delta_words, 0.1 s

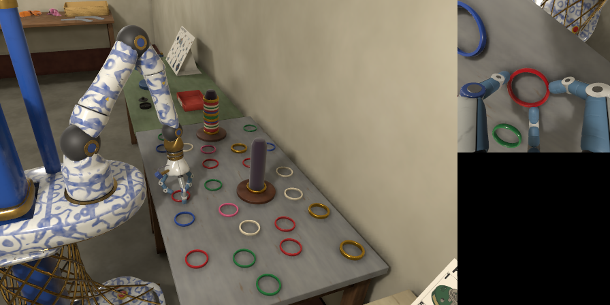R -171 832 1060, 7 98 -17, -39 19 90, 62, tips 0 -52 149, 28 18 133, -28 17 133. Base. Camera 837, 1 52 85, 100 -2 0

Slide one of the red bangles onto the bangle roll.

R down 2 away 1 tipaway 0 close 15t500511500i498497499m501499500 B500500500
